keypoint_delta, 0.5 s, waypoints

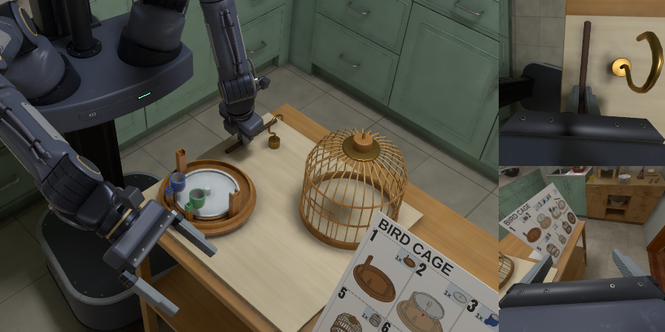R -66 801 562, 78 50 -38, -43 0 -90, 110. L 20 1086 1190, 10 96 28, 70 14 -70, 10. Base. Camera 1115, 2 71 71, 100 -3 0

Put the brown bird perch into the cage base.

R501499500498503499498502499 L490410480493499507507501493 B500500500
